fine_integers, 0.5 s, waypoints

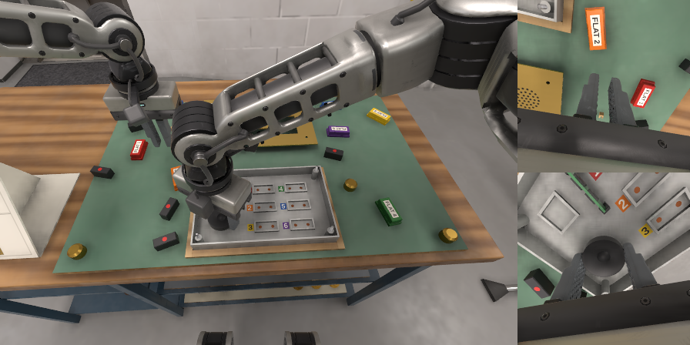R 320 71 39, 0 1 -100, -47 -88 0, 48. L 468 200 88, 0 0 -100, -5 100 0, 14. Base. Head 0 53. Camera 114 0 450, 60 0 -80, 0 -100 0
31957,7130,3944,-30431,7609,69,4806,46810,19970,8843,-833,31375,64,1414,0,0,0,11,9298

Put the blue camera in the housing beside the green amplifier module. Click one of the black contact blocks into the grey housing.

31962,7125,3936,-30418,7600,68,6306,46817,19978,8830,-833,31378,63,1414,3,6,4,16,9297
